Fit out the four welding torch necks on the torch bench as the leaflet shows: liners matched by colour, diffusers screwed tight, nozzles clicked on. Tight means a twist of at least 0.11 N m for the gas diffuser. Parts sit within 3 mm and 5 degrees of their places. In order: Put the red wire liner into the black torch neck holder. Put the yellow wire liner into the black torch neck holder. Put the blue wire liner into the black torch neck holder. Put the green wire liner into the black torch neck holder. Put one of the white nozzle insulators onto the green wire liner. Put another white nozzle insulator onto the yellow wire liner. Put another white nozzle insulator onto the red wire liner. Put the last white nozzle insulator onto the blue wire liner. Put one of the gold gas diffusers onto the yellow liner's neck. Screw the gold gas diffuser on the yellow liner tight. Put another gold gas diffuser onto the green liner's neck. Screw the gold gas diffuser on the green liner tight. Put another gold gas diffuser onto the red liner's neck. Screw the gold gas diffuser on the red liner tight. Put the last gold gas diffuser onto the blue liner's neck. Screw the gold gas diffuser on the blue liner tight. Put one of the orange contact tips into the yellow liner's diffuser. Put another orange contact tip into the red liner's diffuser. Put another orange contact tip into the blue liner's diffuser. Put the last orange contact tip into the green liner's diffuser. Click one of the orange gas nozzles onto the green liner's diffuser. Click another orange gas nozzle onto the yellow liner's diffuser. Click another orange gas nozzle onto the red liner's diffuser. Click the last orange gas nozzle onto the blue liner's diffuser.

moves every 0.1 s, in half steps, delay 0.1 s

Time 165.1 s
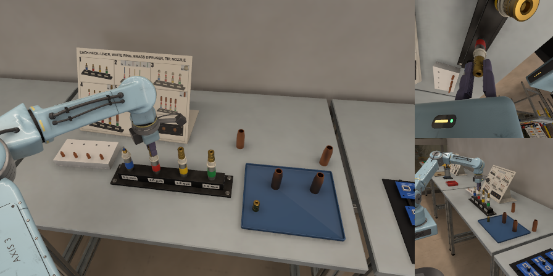C544 R456645385501600500550500413017e400588325

R499498498500508500500e489520506
R499498498500508500500e491516505
R499498498500508500500e495512504
R499498498500508500500e494512502
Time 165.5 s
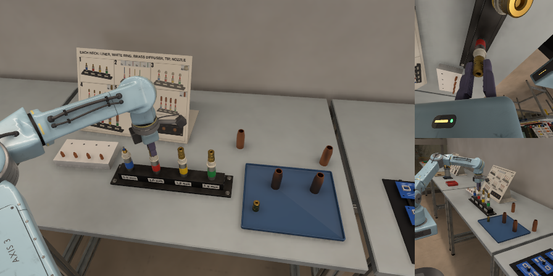C544 R456645385501600500545500411017e399591327

R499498498499508498500e492514502
R499498498499508498500e493514504
R500498500500508500500e495514504
R500498500500508500500e495514504
